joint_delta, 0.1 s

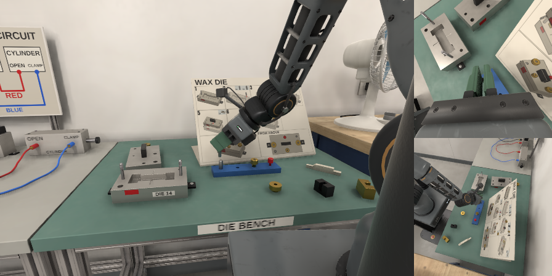R joints -11 17 130 84 40 47, 436 194 96, 23 70 -68, 95 -32 0, 8. Torso joints 455. Base. Camera -90 234 276, 95 -2 -30, -2 -100 -1

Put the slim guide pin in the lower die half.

R420510471486496530493 B500500500
